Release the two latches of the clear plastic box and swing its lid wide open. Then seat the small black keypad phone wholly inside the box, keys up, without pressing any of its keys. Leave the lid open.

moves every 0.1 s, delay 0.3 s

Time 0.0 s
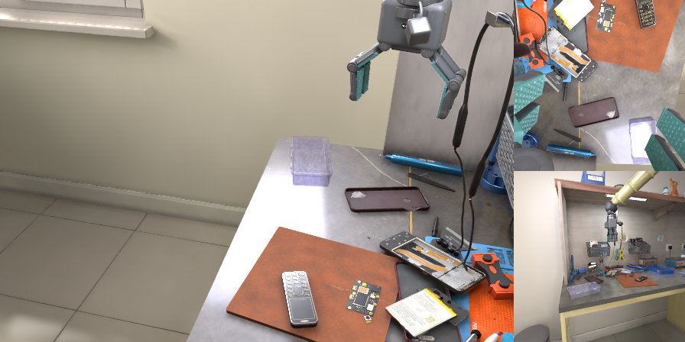C531 R554573417500600500412500547112e448470383

hold
R499501502500498500500
R499504505500495500500
R499507510501490500500
R499511516501485501500
R499515521501480501500
R499520527502475501500
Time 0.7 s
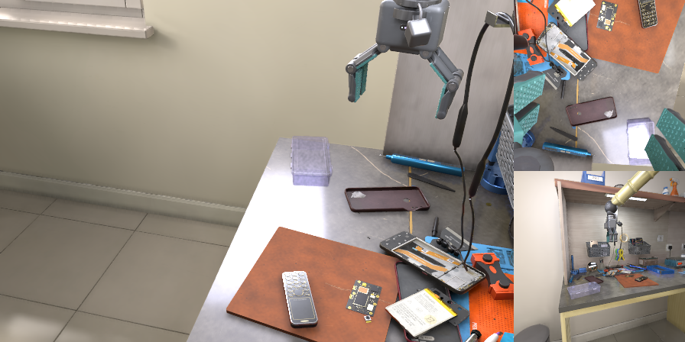C531 R554575420500600500408500540112e449470382

R498522530502471501500
R498523531503469501500e523510497
R498523532503469501500
R497524532503469501500
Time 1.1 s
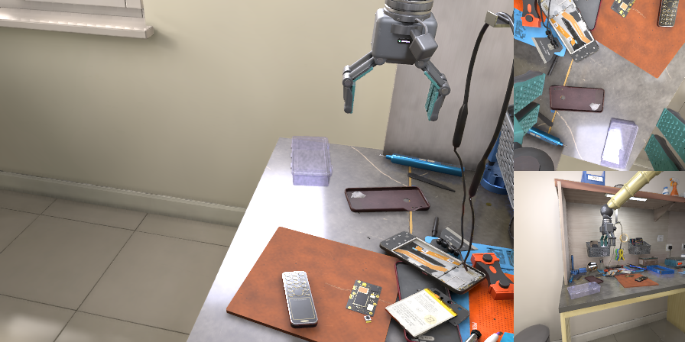C531 R553583431497600501400497504112e458473380

R498523532503468501500
R498524532503468501500
R498524533503469500500
R498524533502469500500
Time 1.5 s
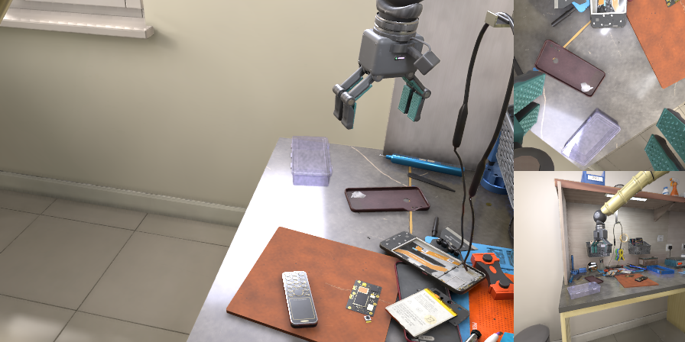C531 R552593445494600503410496457112e470479380

R498523532502469501500e523524510
R498523532503469501500e522525511
R498523530503470501500
R498522528503472501500
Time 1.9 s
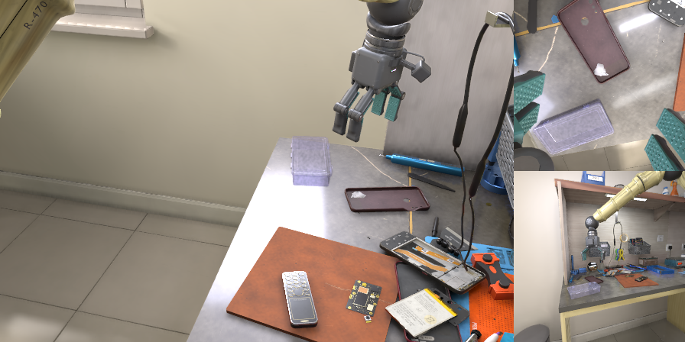C531 R551605461491600502446497416112e481489384

R498518525502476501500
R498515520502481501500
R498510514502486500500
R499506509501491500500
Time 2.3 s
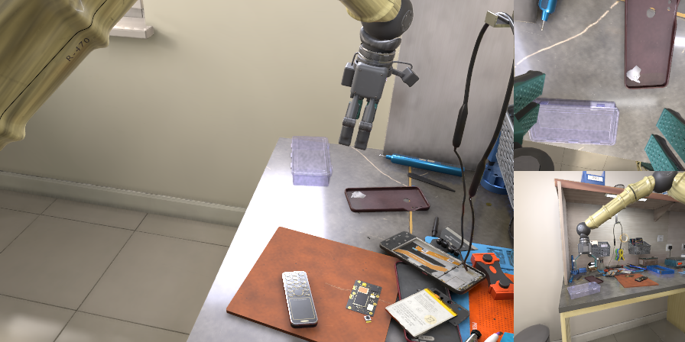C531 R551614471488599501480498402112e489501388

R500502505501496500500
R499501502
R499499500500500500500
hold
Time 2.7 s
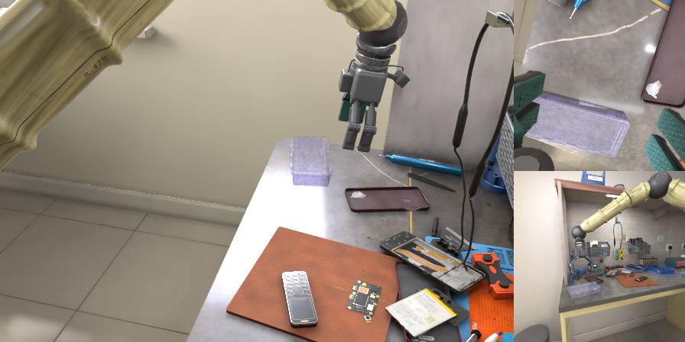C531 R550617476488599500495500400112e492505391

R499500500500500500460
R499504496500500500460
R500510491500500500460
R499516487500500500460
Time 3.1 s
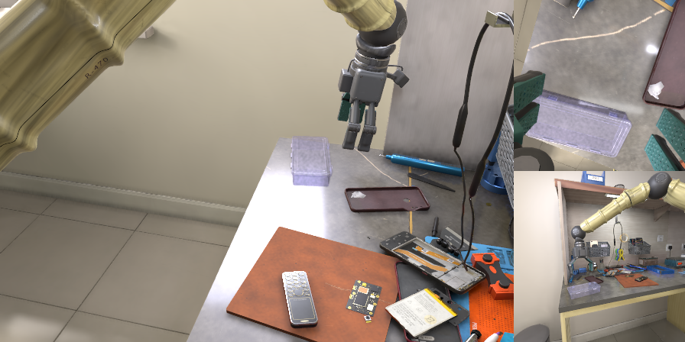C531 R550617476488599500495500400112e492505391

R499520486500500500460
R498520488500500500469
R497519492
R494516495
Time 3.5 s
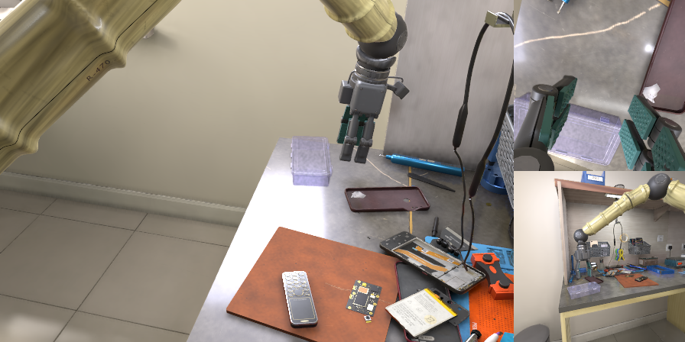C531 R550625470487599501495500400037e494506389

R492510498e496499504
R491504500e495497504
R493500501500500499480
R496499500
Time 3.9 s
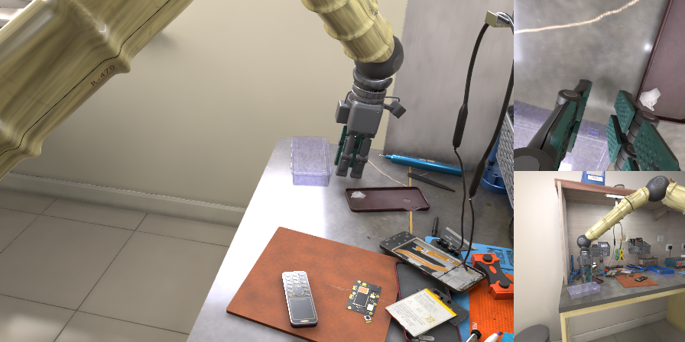C531 R547631469487599500495500400029e494507389

hold
hold
hold
Re506503495
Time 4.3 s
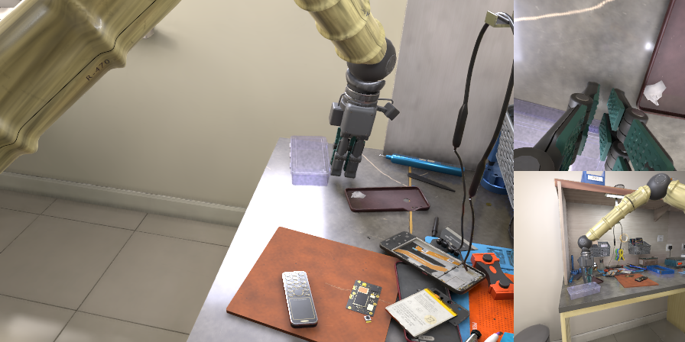C531 R546631469488599501495500400013e493505389

Re513506486
Re518508481
Re519509480
R500500500e519511481
Re519512481
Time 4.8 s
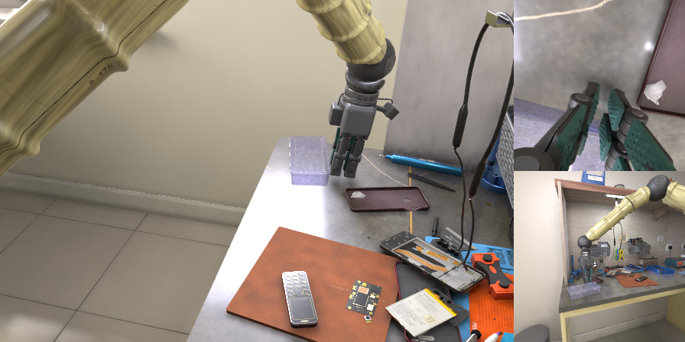C531 R546631469488599500495500400013e498508384

Re519513481
R500499500500500499500e513509485
R499498500500500495500e500497495
R498497500500500489500e486483505
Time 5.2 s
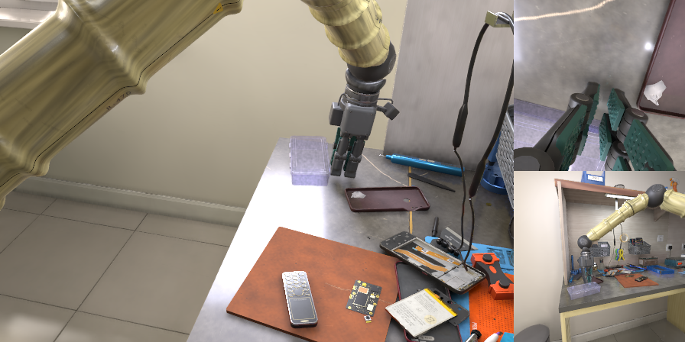C531 R546631469488599500495500400013e506512376

R498495501499500483500
R498494501498500478500
R497494500498500475500
R495493499498500474500e446468536
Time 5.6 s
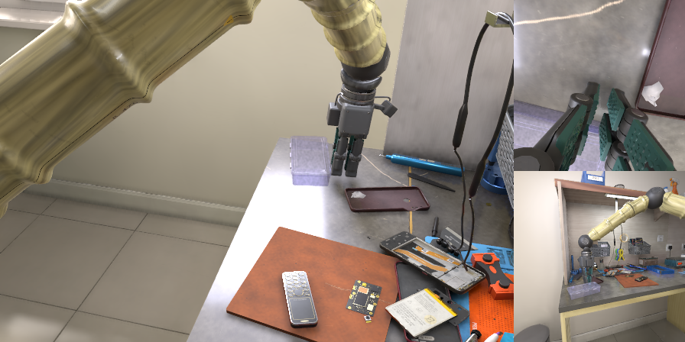C531 R546630469499600500495500400013e501507378

R494494497498500474500e446475535
R493495496498500474500e442481540
R491494495498500474500e435487546
R489495495498500474500e432495549
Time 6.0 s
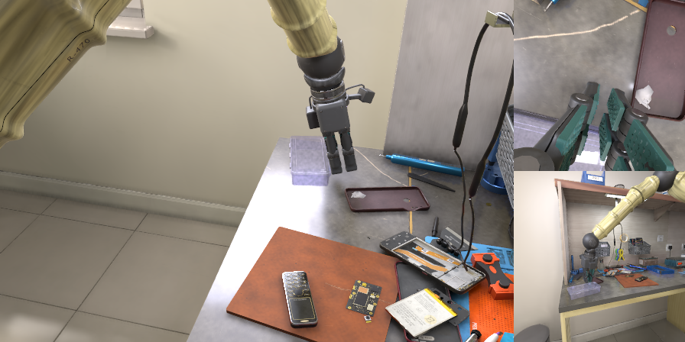C531 R545628468535594498495500400013e479493392

R488496494498501475500e435504548
R488496493498501475500e440511546
R488497494498500475500e440519546
R488498495498500476500e448525542
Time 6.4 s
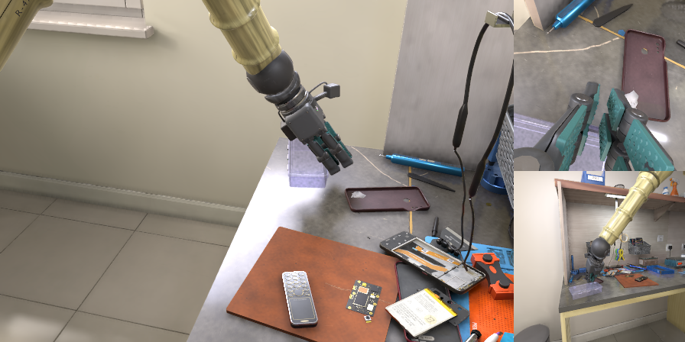C531 R541626466571571496495500400012e451491411

R490498496498500479500e468522529
R493498496499500483500e488516517
R495499497500500488500e498511510
R496500499500500492516e501508506
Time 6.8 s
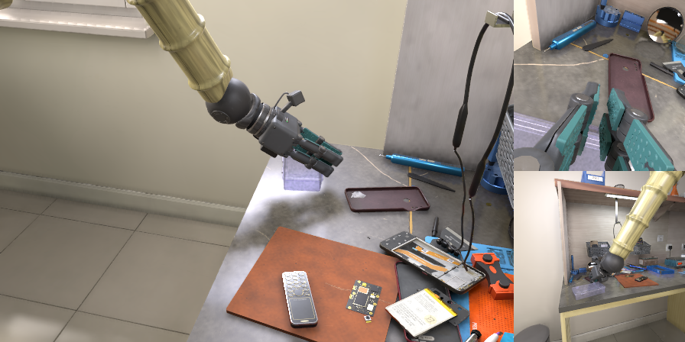C531 R536625464589546495495500400012e431499426

hold
hold
hold
R500498499
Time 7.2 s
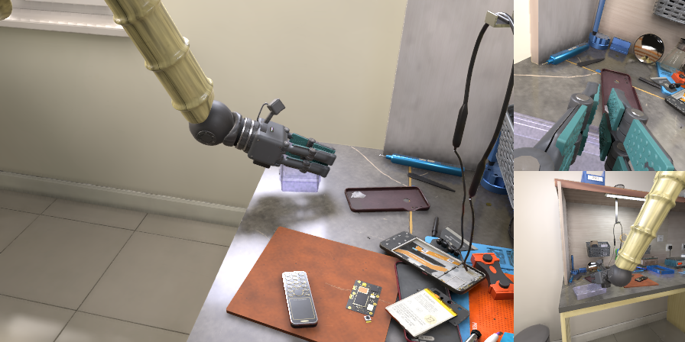C531 R534624463595531496495500400022e431502429

R502495499e507495494
R504492501500501505500e518485483
R506490504501501517500e532470463
R507489509502500527500e546463448
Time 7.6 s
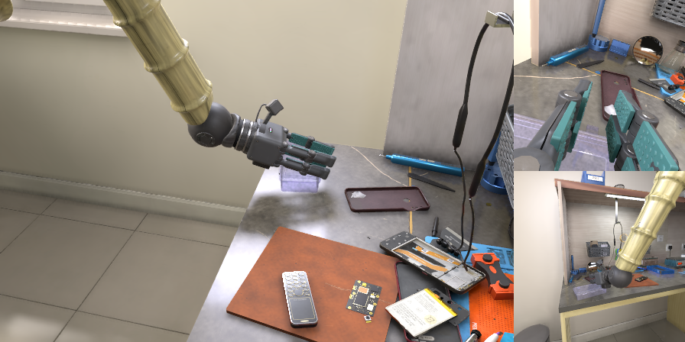C531 R534624463595531495495500400029e432501428

R508491516502499530500e546472450
R510496522502499531500e545486459
R510501527502499531500e554499463
R511503527503499530500e564511465
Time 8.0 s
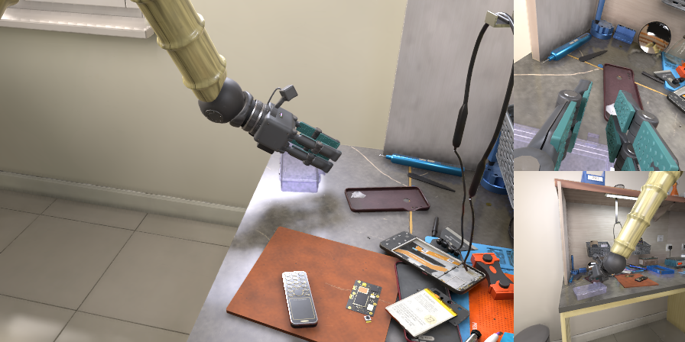C531 R538619466580560495494500400029e449489411

R511507526503500530500e566523470
R510510525502500530500e562533477
R508511521502499528500e559539480
R506512515503499525500e554541481
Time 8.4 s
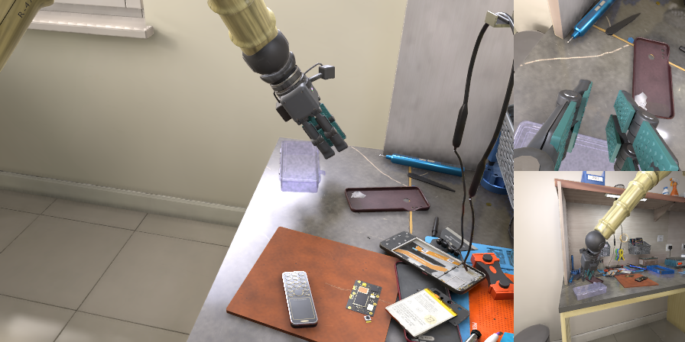C531 R542621478545589497494500400029e474493397

R504511509502500521500
R503509505501500517500
R501506502501500512500
R500504500501500508500
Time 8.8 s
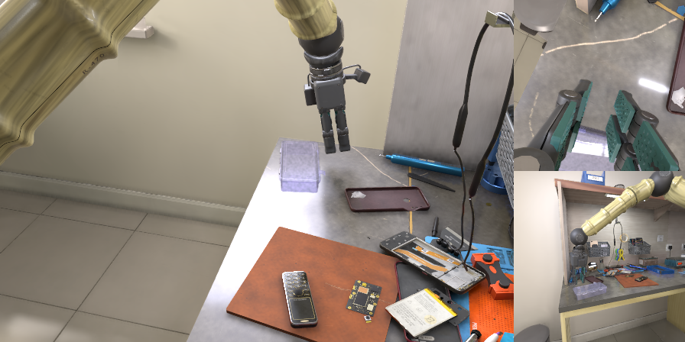C531 R544625484513599499495500400029e495509390

hold
hold
hold
hold
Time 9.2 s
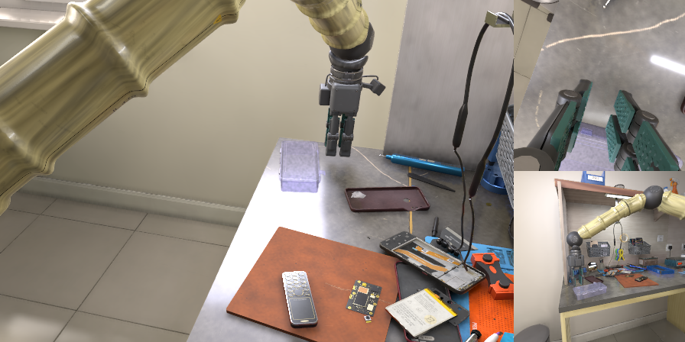C531 R545628485496600500495500400029e502516388

R500500500
hold
R498502501500500501500
R496506503501501503500
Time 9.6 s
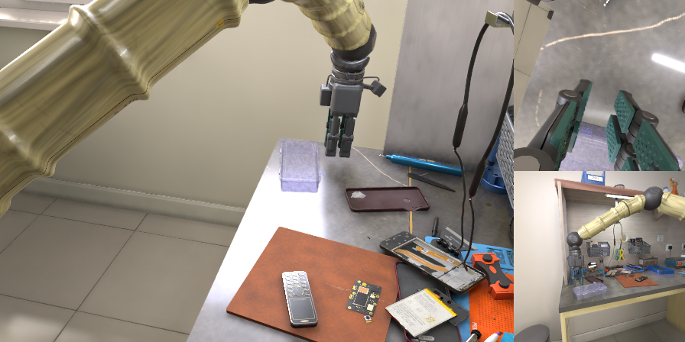C531 R545628485496600500495500400029e502516388

R494508504501501505500
R493506503500500506500
R493503502500500505500
R494501501500500502481
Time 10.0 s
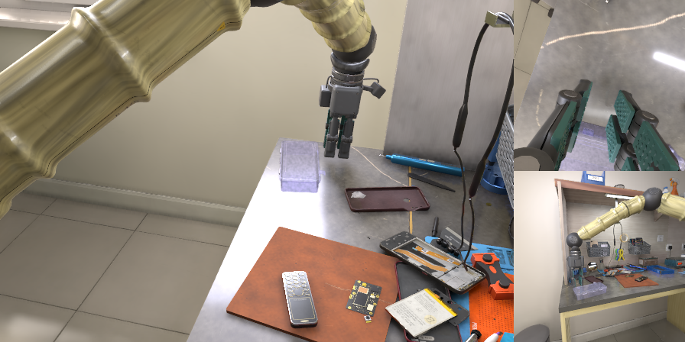C531 R544630486493600501494500400029e503519388

R496500500
hold
hold
R500499500
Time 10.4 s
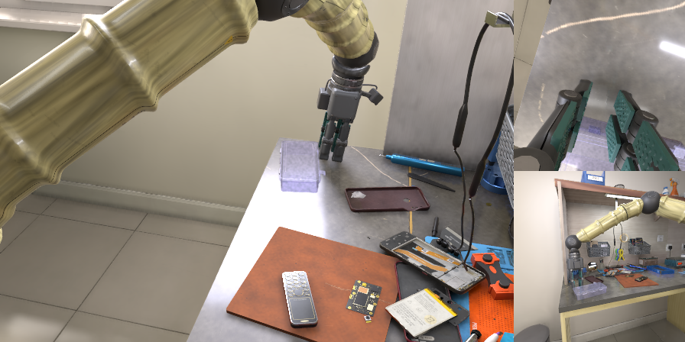C531 R541631487488599500494500400015e504520388

R500498500500500497497
R499497500500500493497
R498496500499500487506
R498495501499500481500
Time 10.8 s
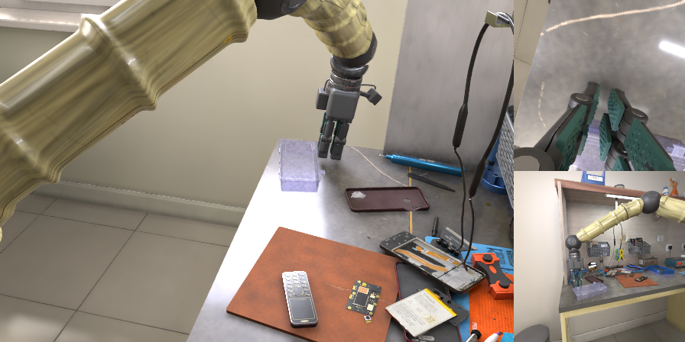C531 R542631487490599500494500400013e503519389

R497493501498500476500
R497493500498500474500
R497493500498500473500e442471535
R496493500497500473500e445480534
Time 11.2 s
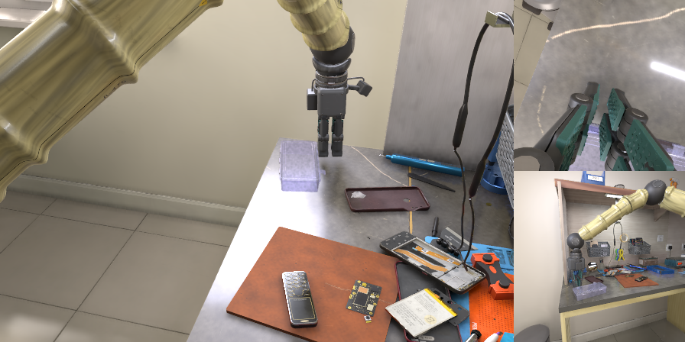C531 R541629487520598499494500400013e491508395

R496494500497501473500e446488535
R496495501498501473500e446495537
R495496501498500474500e448502537
R494497501498500475500e449509537
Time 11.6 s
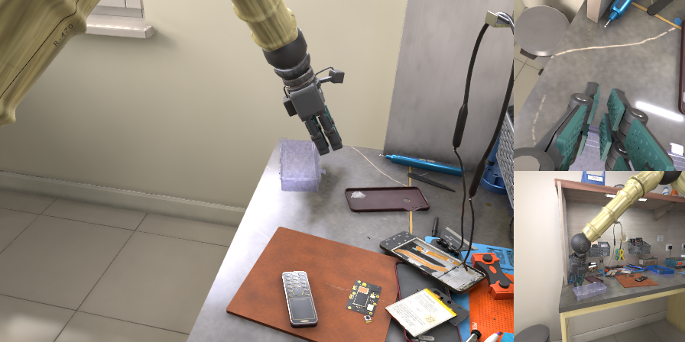C531 R540626487557582497494500400013e468498408

R495498501498500477500e447514538
R495497501498500479500e448518537
R495498500498500483500e461518529
R497499500499500488516e479514517
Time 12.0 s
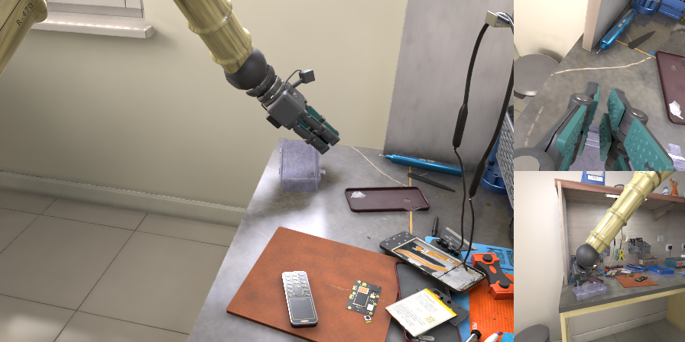C531 R539625487579561496494500400013e445501424

R499500500499501493500
hold
R499499501500500499500
hold
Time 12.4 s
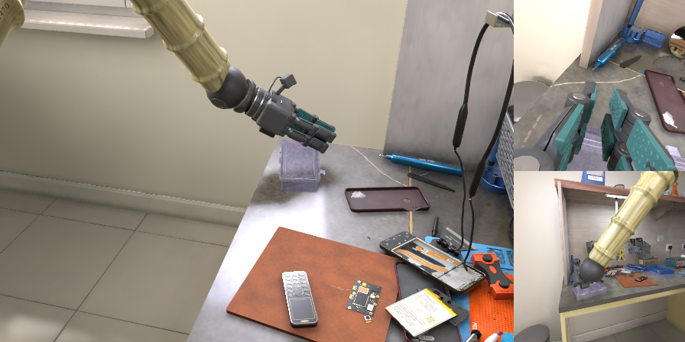C531 R537625487589544494494500400029e434507432

R501498499
R502495500e504496496
R504491498500500508500e517484483
R505489495501500520500e529471468
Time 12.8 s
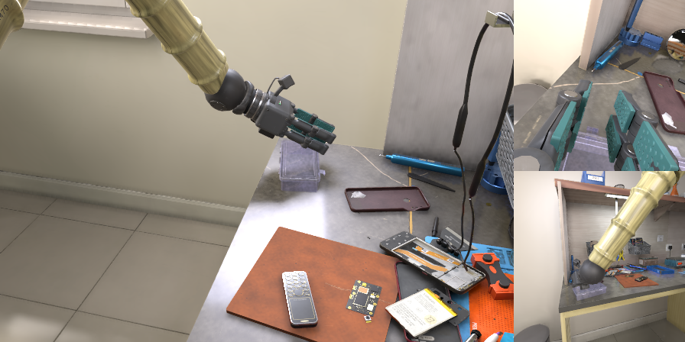C531 R537624487590544494494500400029e434507432

R505488491502500528500e539467457
R503489489503500531500e550470449
R502492486503500532500e560476443
R502494482503500532500e565485440
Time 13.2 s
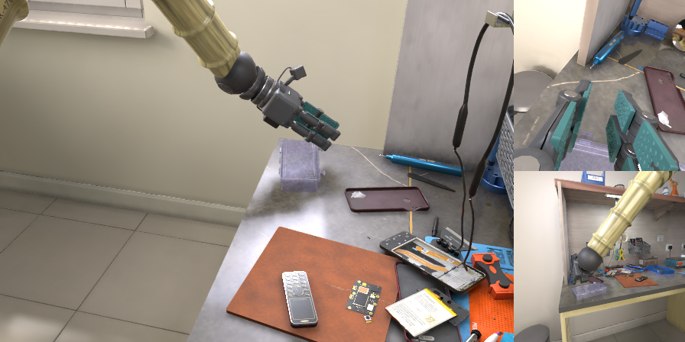C531 R539620485576565494493499400029e444497421

R501495479503500532500e563495442
R499497478503499533500e558504447
R499499478503499533500e553511455
R499502478502500533500e549518463
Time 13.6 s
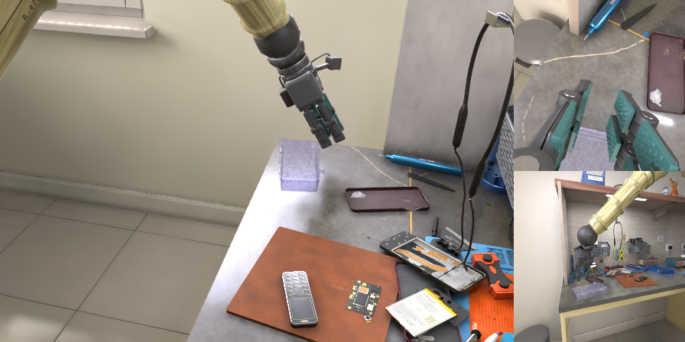C531 R539617477533594498493500400029e470490397

R499505480502500533500e552528464
R499507481502500532500
R500509484502500531500
R500509488502500528500
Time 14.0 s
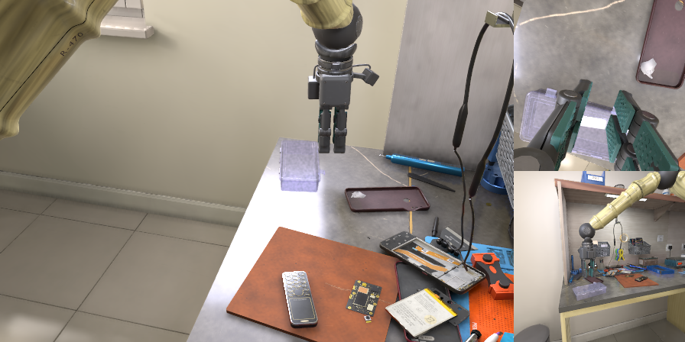C531 R539618469492600500494500400029e491497380

R499509492502500524500
R499507495502500519500
R500506497501500514500
R500505499500500509500
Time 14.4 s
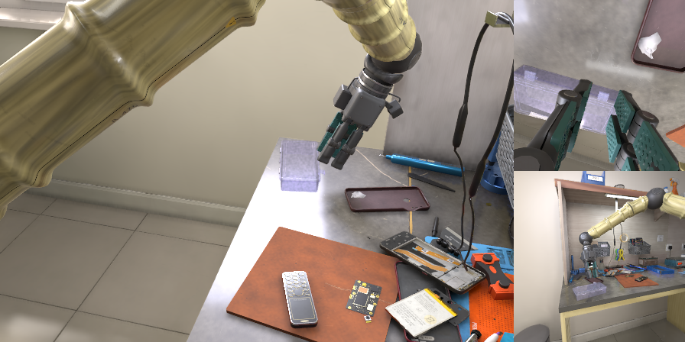C531 R539622463450587503494500400029e510515371

R499502500500500505500
hold
hold
R499500500
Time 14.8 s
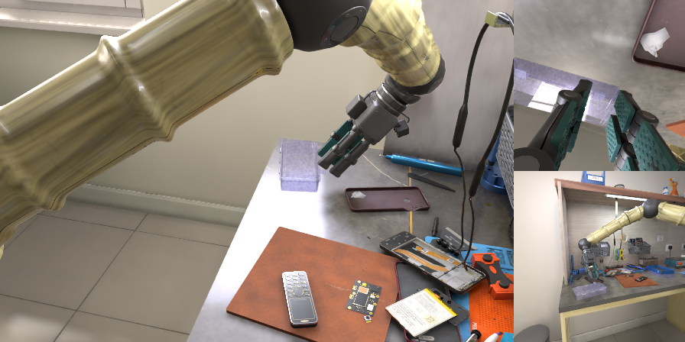C531 R539624463440580503494500400029e515523371

hold
hold
hold
R499499500
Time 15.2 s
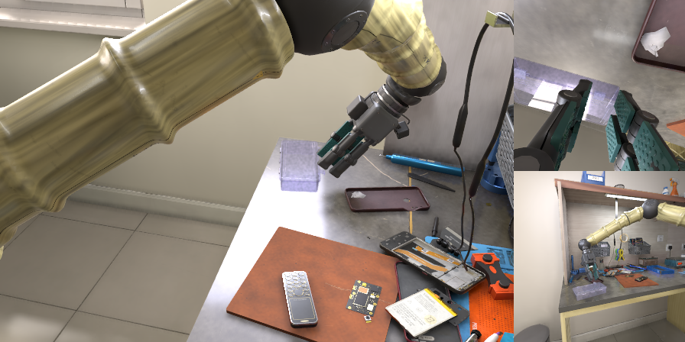C531 R539624463440580503494500400029e515524371

hold
R499499500
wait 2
R498502501500500503500
R496505502501500505500
R495508502501500505500
R494508502500499505500
R494506502500499504500
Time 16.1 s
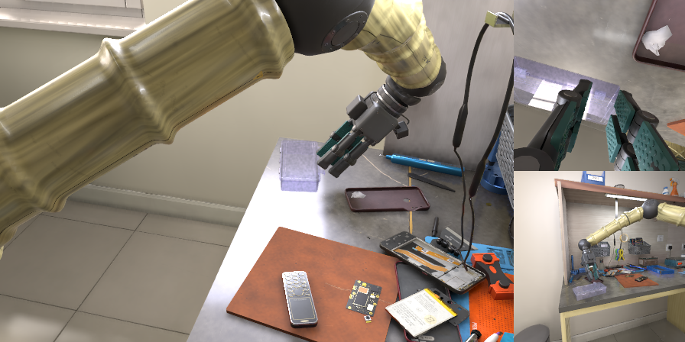C531 R538625463437578504494500400029e516526371

R495504501500500502481
R497502500
hold
hold
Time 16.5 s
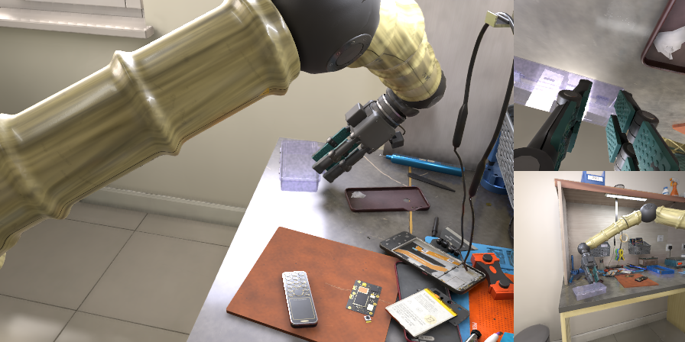C531 R536628464433574503495500400029e517529372

R499499500
Re505505492
Re511513485
Re513517482
